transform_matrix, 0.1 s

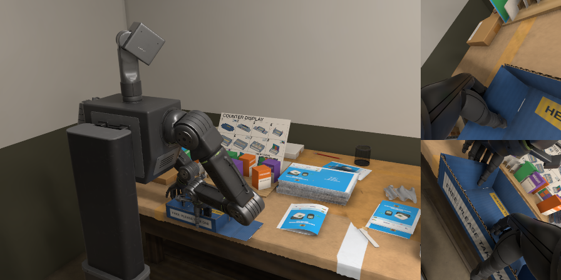R 337 -40 820, -11 -4 -99, 94 32 -12, 73, tips 13 -7 104, 16 77 106, 3 80 105, -10 77 102, -23 78 91. L 424 124 831, -10 -1 -100, -36 -93 5, 20, tips 14 -10 107, 18 -44 106, 4 -40 105, -10 -39 102, -24 -89 84. Base. Camera -857 -834 1672, 81 49 -33, 51 -86 -3
right matrix: -0.320 0.941 -0.114 0.337 0.947 0.318 -0.037 -0.040 0.001 -0.120 -0.993 0.820; gripper: 0.073; thumb: 0.013 -0.007 0.104; index: 0.016 0.077 0.106; middle: 0.003 0.080 0.105; ring: -0.010 0.077 0.102; little: -0.023 0.078 0.091
left matrix: 0.928 -0.360 -0.096 0.424 -0.363 -0.932 -0.015 0.124 -0.084 0.049 -0.995 0.831; gripper: 0.020; thumb: 0.014 -0.010 0.107; index: 0.018 -0.044 0.106; middle: 0.004 -0.040 0.105; ring: -0.010 -0.039 0.102; little: -0.024 -0.089 0.084
base: 0.000 0.000 0.000

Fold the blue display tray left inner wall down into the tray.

right matrix: -0.320 0.939 -0.129 0.337 0.947 0.316 -0.046 -0.041 -0.002 -0.137 -0.991 0.814; gripper: 0.075; thumb: 0.013 -0.006 0.105; index: 0.017 0.082 0.105; middle: 0.004 0.080 0.105
left matrix: 0.926 -0.365 -0.098 0.424 -0.368 -0.930 -0.018 0.122 -0.084 0.053 -0.995 0.829; gripper: 0.005; thumb: 0.014 -0.029 0.105; index: 0.015 -0.024 0.097; middle: 0.004 -0.034 0.102; ring: -0.010 -0.038 0.102; little: -0.023 -0.089 0.084
